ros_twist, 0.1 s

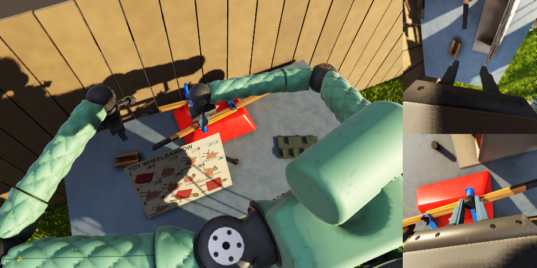R 664 111 212, 0 0 -100, -3 100 0, 24. L 630 441 402, 0 0 -100, -100 -2 0, 50. Base. Camera -5 283 1303, 49 -11 -87, -35 -93 -8

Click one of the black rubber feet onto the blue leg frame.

right_twist: {linear: {x: 0.000, y: 0.000, z: -0.035}, angular: {x: 0.00, y: 0.00, z: 0.00}}
right_gripper: {position: 0.013}
left_twist: {linear: {x: -0.004, y: -0.001, z: 0.003}, angular: {x: 0.00, y: 0.00, z: 0.00}}
left_gripper: {position: 0.050}
cmd_vel: {linear: {x: 0.000, y: 0.000}, angular: {z: 0.00}}
